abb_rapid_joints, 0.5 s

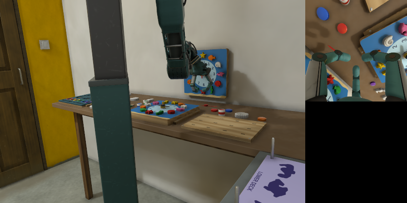R joints -69 27 88 -42 -106 -110, 306 389 97, 0 0 -100, -96 29 0, 31, tips 0 -24 137, 21 12 137, -20 12 136. Torso joints 702. Base. Camera -71 -733 325, 11 97 -22, 99 -13 -6
MoveAbsJ [-68.9,27.2,88.0,-42.0,-106.5,-109.7], vmax, fine, tool0;
g_MoveTo 30.7;
Set_thumb [0.0,-24.1,136.7];
Set_index [20.7,11.9,136.6];
Set_middle [-19.9,11.5,136.4];
Set_torso [702.0];
Set_base [0.0,0.0,0.0];

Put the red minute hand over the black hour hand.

MoveAbsJ [-67.9,25.8,84.1,-38.6,-95.6,-114.4], vmax, fine, tool0;
g_MoveTo 30.9;
Set_thumb [0.0,-23.7,136.7];
Set_index [20.7,12.2,136.2];
Set_middle [-19.9,12.1,136.6];
Set_base [0.1,0.0,0.0];
